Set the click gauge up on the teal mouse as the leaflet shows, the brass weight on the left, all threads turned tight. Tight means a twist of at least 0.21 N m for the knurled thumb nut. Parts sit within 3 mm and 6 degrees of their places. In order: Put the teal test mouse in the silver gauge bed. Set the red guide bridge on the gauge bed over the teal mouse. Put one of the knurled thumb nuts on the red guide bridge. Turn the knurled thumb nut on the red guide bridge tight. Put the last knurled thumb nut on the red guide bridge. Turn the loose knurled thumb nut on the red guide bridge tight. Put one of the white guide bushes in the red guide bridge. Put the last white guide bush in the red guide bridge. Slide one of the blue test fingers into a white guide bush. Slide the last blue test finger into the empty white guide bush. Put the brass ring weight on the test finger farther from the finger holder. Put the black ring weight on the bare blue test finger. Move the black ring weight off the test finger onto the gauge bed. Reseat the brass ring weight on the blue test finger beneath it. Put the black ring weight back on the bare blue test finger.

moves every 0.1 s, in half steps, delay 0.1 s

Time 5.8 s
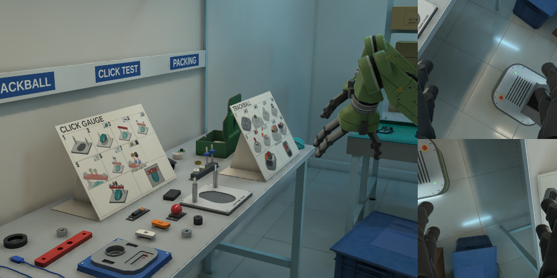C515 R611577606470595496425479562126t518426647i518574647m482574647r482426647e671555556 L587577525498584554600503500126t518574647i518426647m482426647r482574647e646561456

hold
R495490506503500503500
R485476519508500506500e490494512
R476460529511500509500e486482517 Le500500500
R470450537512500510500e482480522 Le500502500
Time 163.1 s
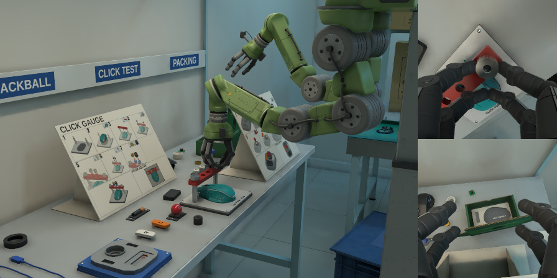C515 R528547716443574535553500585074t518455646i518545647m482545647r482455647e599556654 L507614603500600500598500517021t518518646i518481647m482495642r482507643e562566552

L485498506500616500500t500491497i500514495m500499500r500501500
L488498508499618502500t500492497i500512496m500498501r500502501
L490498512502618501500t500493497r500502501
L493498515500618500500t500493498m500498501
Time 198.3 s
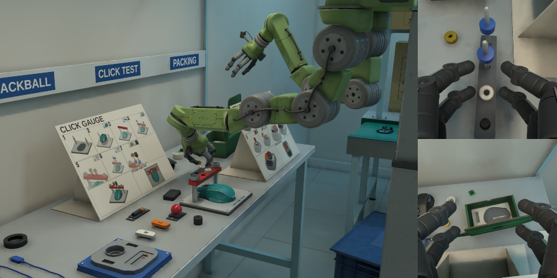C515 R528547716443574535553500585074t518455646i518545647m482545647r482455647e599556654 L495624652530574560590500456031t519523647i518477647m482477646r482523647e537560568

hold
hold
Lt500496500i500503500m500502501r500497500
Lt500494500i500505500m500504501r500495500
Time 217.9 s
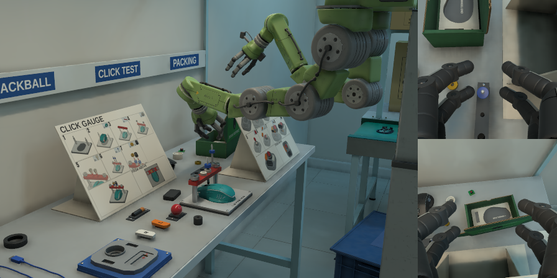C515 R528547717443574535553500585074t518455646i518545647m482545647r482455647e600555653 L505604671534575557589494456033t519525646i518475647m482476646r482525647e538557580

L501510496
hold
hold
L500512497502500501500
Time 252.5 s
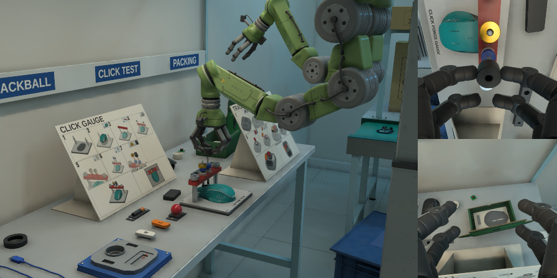C515 R528531716443574535553500585074t518455646i518545647m482545647r482455647e599540654 L501603599501600504411499546022t519520631i518482631m482485630r482514630e560559551

L501500498
hold
hold
L501500498
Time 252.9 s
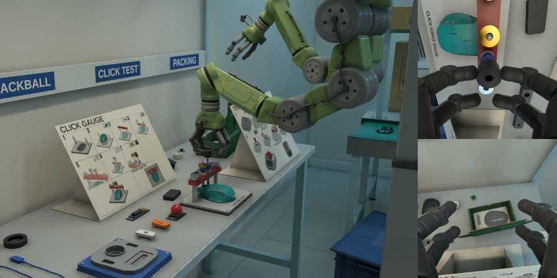C515 R528531716443574535553500585074t518455646i518545647m482545647r482455647e599540654 L501603599501600504411499546022t519520631i518482631m482485630r482514630e560559551

L502504501
L502514504
L502524504
L503524500t500499500i500501500
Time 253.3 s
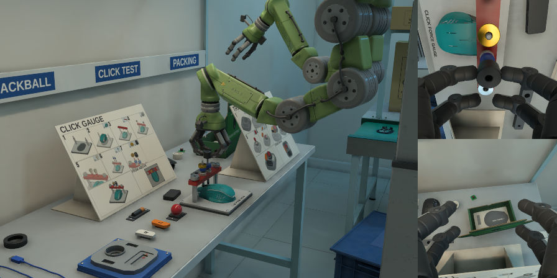C515 R528531716443574535553500585074t518455646i518545647m482545647r482455647e599540654 L501605600501600504411499546022t519520631i518482631m482485630r482514630e560560551

L503518497t500501500i500499500
L503510497t500502500i500498500m500498500r500502500
Lt500502500i500498500m500497500r500503500
Lt500503500i500497500m500496500r500504500
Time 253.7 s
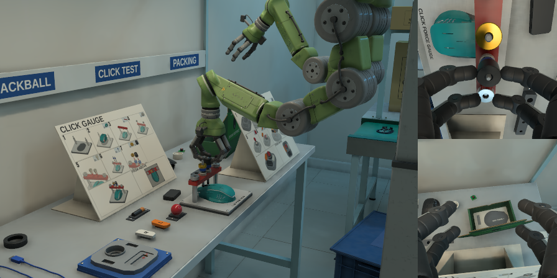C515 R528531716443574535553500585074t518455646i518545647m482545647r482455647e599540654 L501609600501600504411499546024t519521631i518481632m482485630r482515630e561562551

Lt500505499i500494499m500492500r500508500
Lt500506500i500493499m500491500r500510500
Lt500503499m500492500
Lr500505501
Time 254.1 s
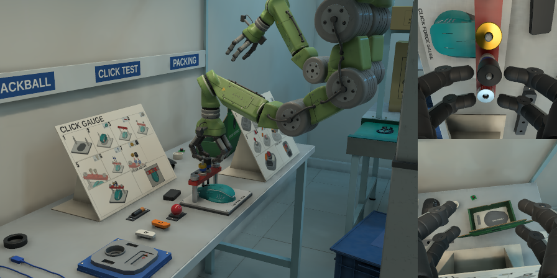C515 R528531716443574535553500585074t518455646i518545647m482545647r482455647e599540654 L501609600501600504411498546036t519527631i518475631m482476630r482523630e561562551

L501492498
L501472498
L499446494
L494422485
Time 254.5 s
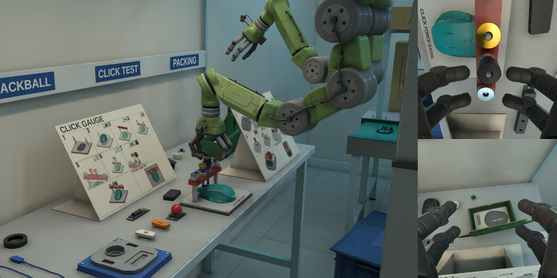C515 R528531716443574535553500585074t518455646i518545647m482545647r482455647e599540654 L501607600500600504411498546038t519527630i518473631m482473631r482527631e561561551

L491414477
L489428473
L489454475
L494478485
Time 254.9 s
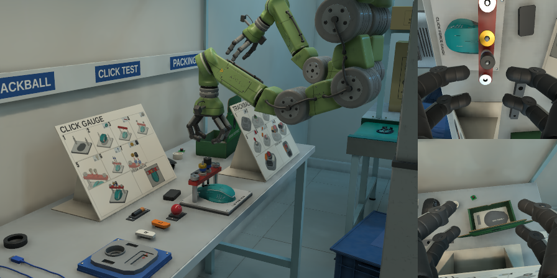C515 R528531716443574535553500585074t518455646i518545647m482545647r482455647e599540654 L499591596500600505411498546038t519527630i518473631m482473631r482527631e559553551

hold
Re499502502 Le501490498
hold
hold
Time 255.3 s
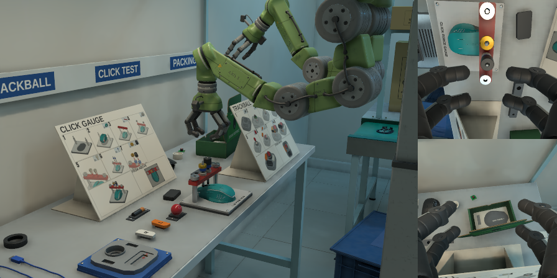C515 R528531716443574535553500585074t518455646i518545647m482545647r482455647e599540654 L498588594501600504411499546038t519527630i518473631m482473631r482527631e558550550

hold
L494512485t500495500i500504500m500504500r500496500
L485528467t500494500i500505500m500505500r500495500
L477544450497500500500i500505500m500505500r500495500
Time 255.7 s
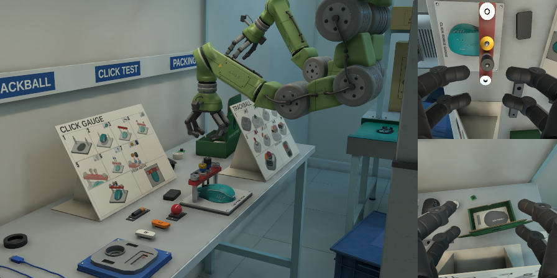C515 R528531716443574535553500585074t518455646i518545647m482545647r482455647e599540654 L497590592501600504411499546034t519525630i518475631m482474630r482525631e559551549

L470558439494500501500i500505500m500505500r500495500e496524483
L468568438t500499500i500505500m500505500r500495500e500526482
Re497500503 L475572446496500502500t500498500i500505500m500505500r500495500e499532486
L487562466t500497500i500505500m500505500r500495500
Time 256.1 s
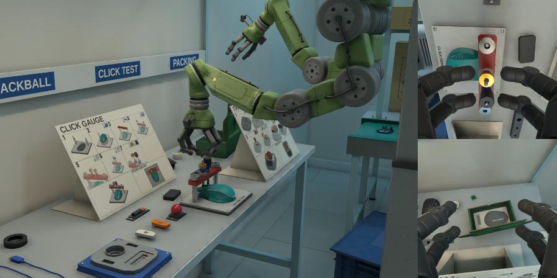C515 R528531716443574535553500585074t518455646i518545647m482545647r482455647e599540654 L491603580501600502411500546024t519521630i518481631m482480630r482519631e558557546

L496546486t500497500i500505500m500505500r500495500
L501524498t500496500i500505500m500505500r500495500
Lt500496500i500505500m500505500r500495500
Lt500496500i500505500m500505500r500495500
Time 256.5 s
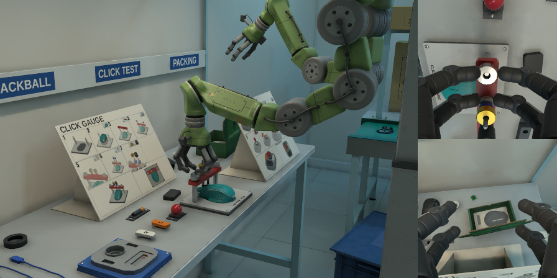C515 R528531716443574535553500585074t518455646i518545647m482545647r482455647e599540654 L489612577501600501411500546016t519518630i518485631m482485631r482514631e559560545

Lt500496500i500505500m500505500r500495500
Lt500496500i500505500m500505500r500495500
Lt500496500i500505500m500505500r500495500
Lt500496500i500505500m500505500r500495500
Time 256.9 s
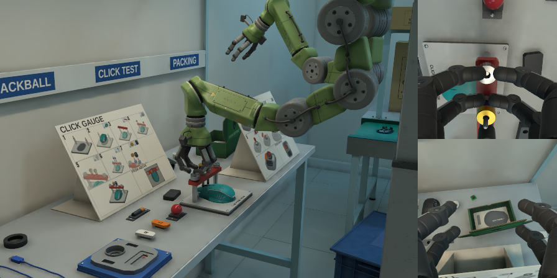C515 R528531716443574535553500585074t518455646i518545647m482545647r482455647e599540654 L489612578500600501411500546006t519513631i518491631m482491631r482509631e559560545

Lt500496500
L503498500t500495500
L503500503t500495500
L505500504t500499499i500503498m500503498r500496497
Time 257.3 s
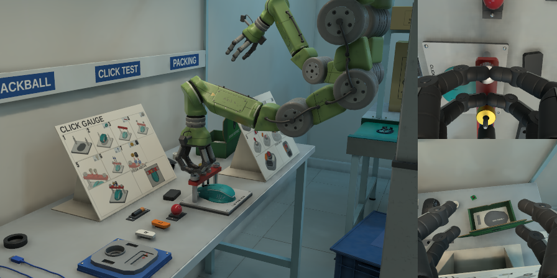C515 R528531716443574535553500585074t518455646i518545647m482545647r482455647e599540654 L489612578500600501411500546000t519508631i518495631m482493632r482506632e559560545

L506498505t500498498i500505497m500506497r500494496
L505498507
L505500507r500495497
hold
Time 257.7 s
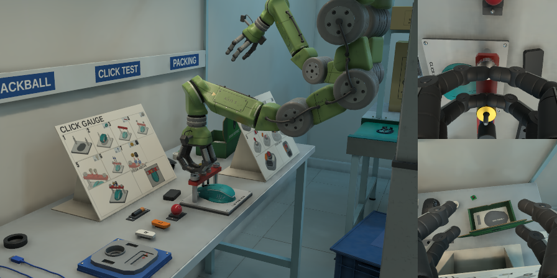C515 R528531716443574535553500585074t518455646i518545647m482545647r482455647e599540654 L490612579500600500411500546000t519508631i518495631m482494631r482506631e559560546

L501498496t500498499i500504498
L498498490m500504498
L496498489r500496498
Lt500499499i500503498
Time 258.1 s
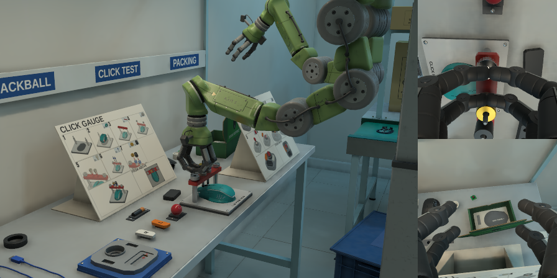C515 R528531716443574535553500585074t518455646i518545647m482545647r482455647e599540654 L490612579500600501411500546000t519508631i518495631m482494631r482506631e559560545

hold
Lm500504497r500496497
Lr500497497
L501492498m500503497
L501472498m500503498
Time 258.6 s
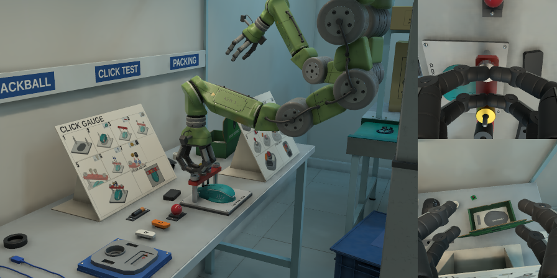C515 R528531716443574535553500585074t518455646i518545647m482545647r482455647e599540654 L490611578500600501411500546000t519508631i518495631m482494631r482506631e559560545

L508454506t500500499i500501498m500501498r500498498
L520448529t500506501i500494500m500494500r500506500
L531458554t500514500i500483500m500483500r500517500
L540484574498500499500t500517502i500479501m500479501r500521501
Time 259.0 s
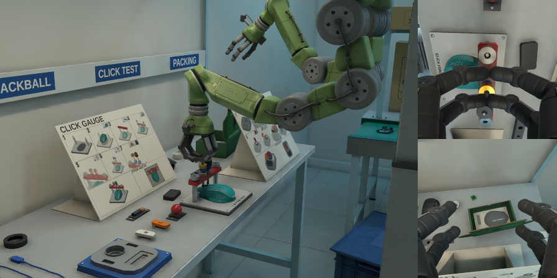C515 R528531716443574535553500585074t518455646i518545647m482545647r482455647e599540654 L493601584500600501411499546008t519514631i518490630m482489630r482511630e559556547

L543508577498500499500t500513501m500484500r500516500
L535512562i500491500m500492500
L522508539t500502500r500502500
L510502516
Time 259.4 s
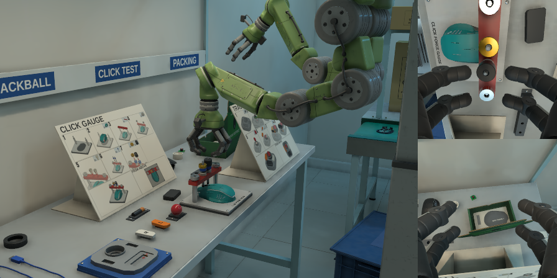C515 R528531717443574535553500585074t518455646i518545647m482545647r482455647e599540654 L500603597500600499411500546036t519527632i518474631m482473630r482527631e560555551

L504500501t500499499
hold
Lt500499499m500501500
Li500501500r500499500
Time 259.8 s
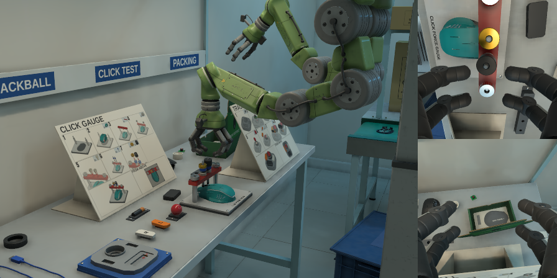C515 R528531716443574535553500585074t518455646i518545647m482545647r482455647e599540654 L501603598500600500411500546036t519526631i518474631m482474630r482527631e560555552

L501500498
L501512498
L503526497
L503532497
L500530497
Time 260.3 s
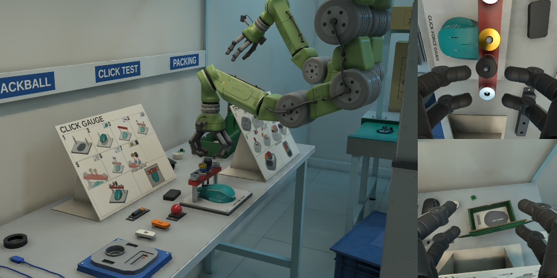C515 R528531716443574535553500585074t518455646i518545647m482545647r482455647e599540654 L501607598500600500411501546035t519526631i518475631m482474630r482526631e561557551

L500520497
hold
hold
L501498498506500499500
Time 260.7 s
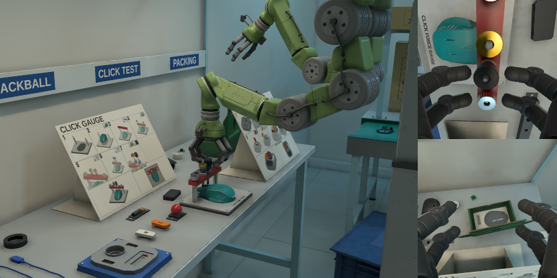C515 R528531716443574535553500585074t518455646i518545647m482545647r482455647e599540654 L501611598500600500411500546035t519526631i518475631m482474630r482526631e561558551

L501498498513500497500
L503496497515500497500
L503496497514500499500
hold
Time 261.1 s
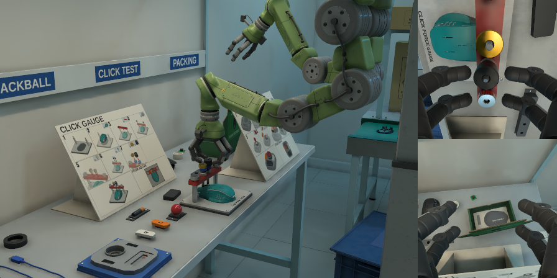C515 R528531716443574535553500585074t518455646i518545647m482545647r482455647e599540654 L501611598502600507411498546035t519526631i518475631m482474630r482526631e562559549

L501498498503500500500
hold
Lt500495500i500505500m500505500r500495500
hold
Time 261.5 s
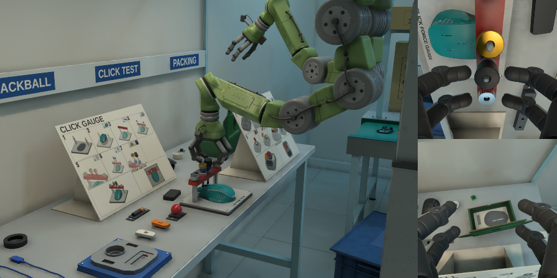C515 R528531716443574535553500585074t518455646i518545647m482545647r482455647e599540654 L501610599502599510411497546035t519526631i518475631m482474630r482526631e562559548

Li500505500m500505500r500495500
Lt500498500i500505500m500505500r500495500
Lt500498500i500504500m500505500r500495500
Lt500498500
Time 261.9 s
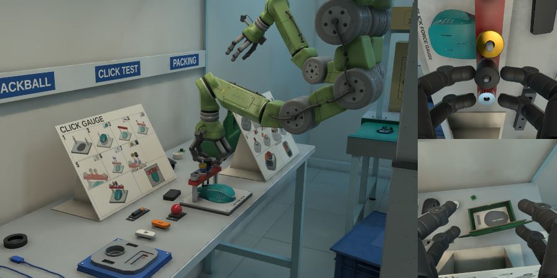C515 R528531716443574535553500585074t518455646i518545647m482545647r482455647e599540654 L501610599502599510411497546025t519521631i518480631m482480630r482520631e562559548

Lt500497500i500500499
Lt500500499i500503499m500501499r500498499
Lt500498498i500506497m500504498r500495497
Li500507497
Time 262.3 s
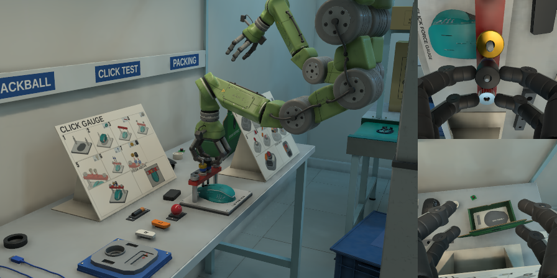C515 R528531716443574535553500585074t518455646i518545647m482545647r482455647e599540654 L501610599502599510411497546022t519520631i518481631m482484630r482516630e562559548

L501496498t500496498i500507497m500505498r500495498
L500490497i500506498
L501486498497500500500
L503486505492500501500m500501500
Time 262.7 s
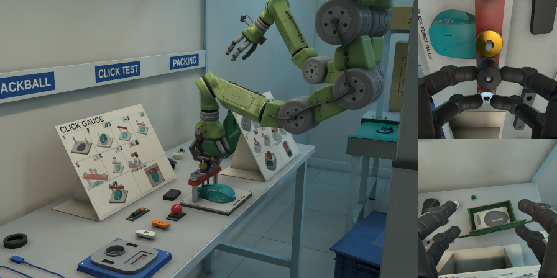C515 R528531716443574535553500585074t518455646i518545647m482545647r482455647e599540654 L501609598502599510411497546021t519519630i518483630m482488628r482511628e562559549

L504490508487500503500t500497499m500500501r500501501
L501494508486500504500t500498499i500504498m500498501
L498494506489500504500i500504499m500498501r500502501
L499494502494500501500t500498499i500503499m500497501r500503501
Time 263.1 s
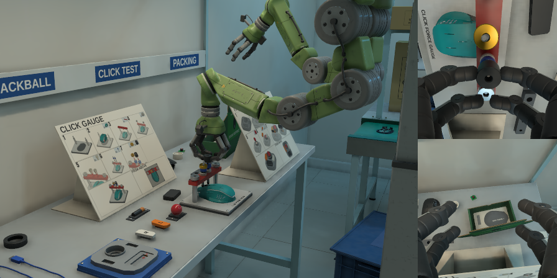C515 R528531716443574535553500585074t518455646i518545647m482545647r482455647e599540654 L501608600500600502411499546021t519519631i518483630m482488629r482511628e561557551

L500486497t500498499
L503478497i500502499m500498501r500502501
L503474497t500499500
L503478497r500501501
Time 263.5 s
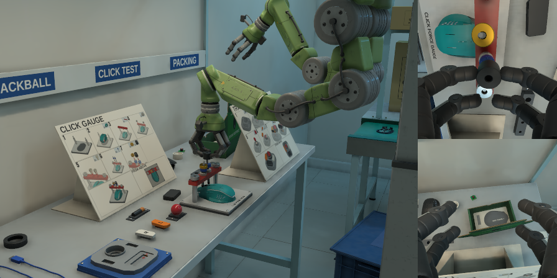C515 R528531716443574535553500585074t518455646i518545647m482545647r482455647e599540654 L500605600500600500411500546021t519520631i518482631m482486629r482514629e560556552

L501484498i500503499
Lt500498499
Lm500501500r500499500
Li500503499
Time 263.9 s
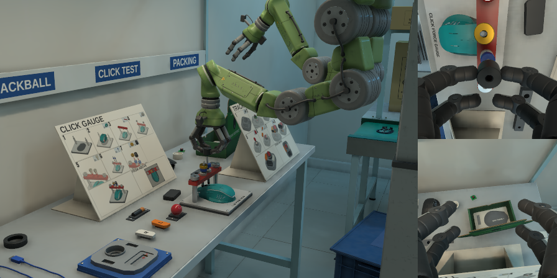C515 R528531716443574535553500585074t518455646i518545647m482545647r482455647e599540654 L501602600500600500411500546022t519520631i518482631m482485630r482514630e560554552

Lt500497499
L511502499
L527508499
L550516499t500498499
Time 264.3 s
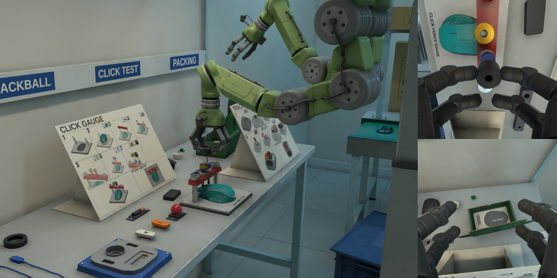C515 R528531716443574535553500585074t518455646i518545647m482545647r482455647e599540654 L502602600500600500411500546021t519520631i518482631m482486630r482513630e561555552

L572522500m500499500r500501500
L587522499t500499499
L595516498i500502499
L587526499
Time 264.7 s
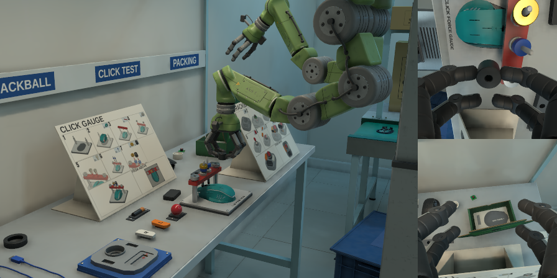C515 R528531716443574535553500585074t518455646i518545647m482545647r482455647e599540654 L518607600499600500411500546022t519520631i518482631m482485630r482514630e573558544

L568550499t500498499i500503499
L545574498m500501500r500499500
L521584499
L508576499t500497499i500504499
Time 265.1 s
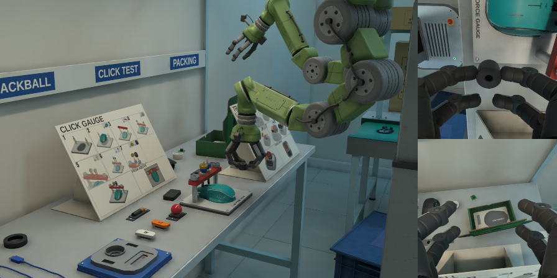C515 R528531716443574535553500585074t518455646i518545647m482545647r482455647e599540654 L531619600500600500411500546022t519520631i518482631m482486630r482514630e578563540

L503556500t500498499
L501534498
Li500503498m500499500r500501500
L503500497
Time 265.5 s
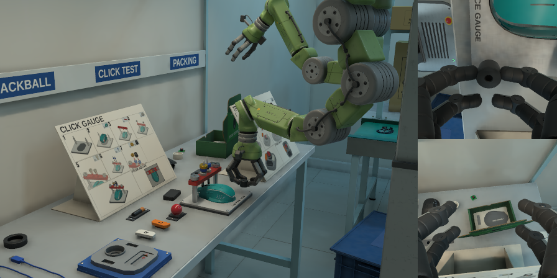C515 R528531716443574535553500585074t518455646i518545647m482545647r482455647e599540654 L531630601500600500411500546021t519520631i518483631m482486630r482513630e578565540

hold
Lt500499499i500502499
L501504498t500498499i500503499
L501514498m500501500r500499500
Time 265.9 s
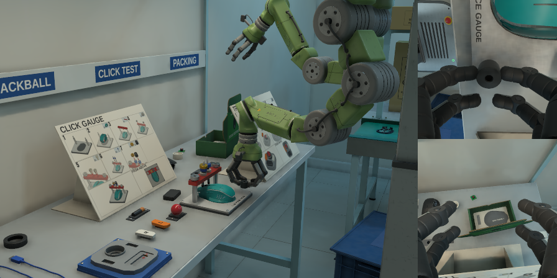C515 R528531716443574535553500585074t518455646i518545647m482545647r482455647e599540654 L531630600500600500411500546022t519520631i518483631m482485630r482514630e578565539

L500520497t500497499
L500520497
L500514500t500499500i500502499
L501508498t500501500i500501500m500499500r500501500
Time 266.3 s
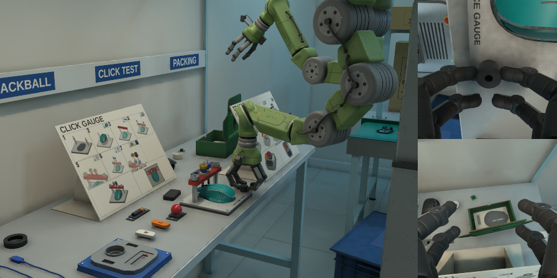C515 R528531716443574535553500585074t518455646i518545647m482545647r482455647e599540654 L531634600500600500411500546021t519520631i518482631m482486630r482513630e578567540

Li500499500m500498500r500502500
Lt500502500i500498500m500497500r500503500
Lt500503500i500497500m500497500r500503500
Lt500503500i500497500m500496500r500504500
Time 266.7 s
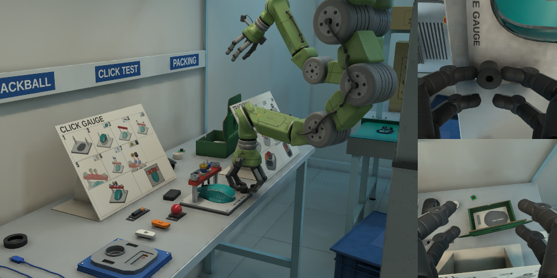C515 R528531716443574535553500585074t518455646i518545647m482545647r482455647e599540654 L531635600500600500411500546024t519521631i518482631m482485630r482515630e578567540

L501498498t500505500i500493500m500492501r500509501
Lt500503500m500492501
Li500496499
Lr500503500
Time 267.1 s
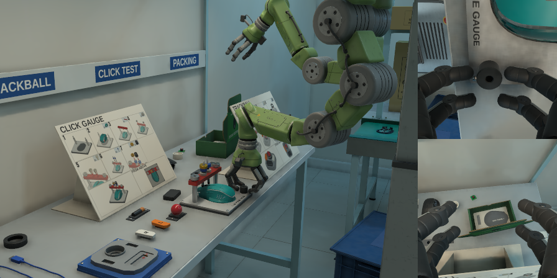C515 R528531716443574535553500585074t518455646i518545647m482545647r482455647e599540654 L531635600500600500411500546034t519526631i518476631m482478630r482522631e578567540

Lt500499500
hold
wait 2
L501478498
L501456498500496500500
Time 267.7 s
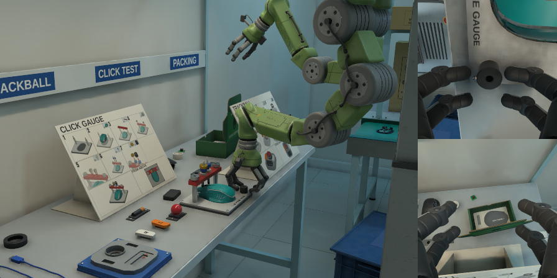C515 R528531716443574535553500585074t518455646i518545647m482545647r482455647e599540654 L531635601500600500411500546035t519525631i518475630m482475631r482525631e578567540

L496440499500472500500
L490432500500446500500e494480508
L482436500500432500500e487480513
L473444501500428500500
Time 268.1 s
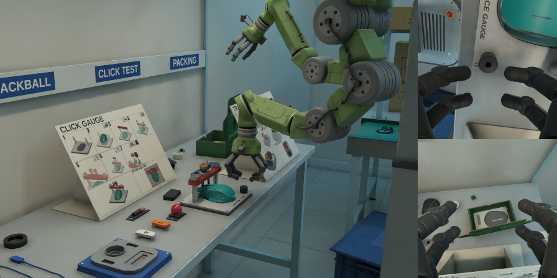C515 R528531716443574535553500585074t518455646i518545647m482545647r482455647e599540654 L530623601500600500404500527035t519525631i518474630m482475631r482525631e578563540

L469452500500426500500
L469456500498426499500
L470458501501426498500
L470458501500426500500
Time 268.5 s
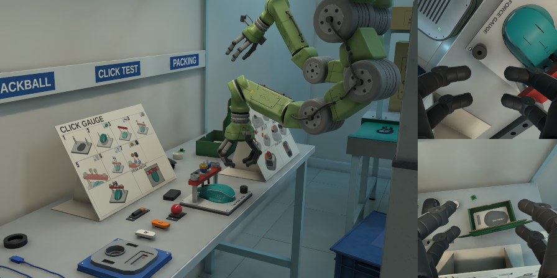C515 R528531716443574535553500585074t518455646i518545647m482545647r482455647e599540654 L524612601500600500404500472035t519525631i518474630m482475631r482525631e574558543

L473460501500426500500
L473462498500424500500
L471466497500424500500
L468470495500426500500e479482513
